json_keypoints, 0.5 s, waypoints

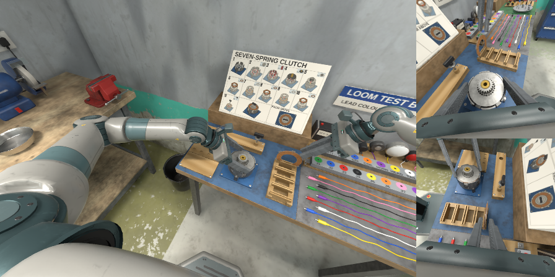R 633 -193 119, 4 50 -86, 100 -9 0, 18. L 549 30 79, 30 -64 -71, -90 -43 0, 100. Base. Camera 130 27 633, 63 24 -74, 35 -94 0
{"right": {"points": [627.7, -253.7, 222.2, 614.0, -191.8, 118.5, 651.7, -195.1, 118.5]}, "left": {"points": [512.8, 106.5, 164.3, 494.6, 4.1, 79.5, 603.2, 55.3, 79.2]}, "base": [0.0, 0.0, 0.000]}

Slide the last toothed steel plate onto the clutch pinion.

{"right": {"points": [627.4, -253.6, 222.4, 613.7, -191.8, 118.7, 651.5, -195.0, 118.7]}, "left": {"points": [512.4, 106.8, 163.4, 498.0, 6.2, 78.6, 599.1, 53.9, 78.5]}, "base": [-0.2, 0.0, 0.000]}
